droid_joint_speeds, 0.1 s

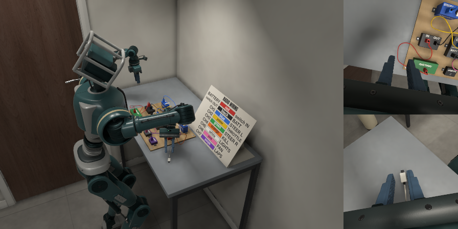R joints 101 20 -125 109 -73 100 19, 318 -199 59, -33 -63 -71, -89 46 0, 25. L joints 88 85 -70 119 96 -102 -146, 358 389 203, 8 0 -100, 0 -100 0, 25. Torso joints 395. Base. Camera -169 -1259 1109, 35 74 -57, 90 -43 -1

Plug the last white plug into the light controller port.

[-0.23, 0.03, -0.12, -0.06, -0.23, -0.19, 0.05, 0.78, 0.00, 0.01, 0.00, 0.00, 0.00, 0.00, 0.00, 0.78, 0.000, 0.000, 0.000, 0.00]
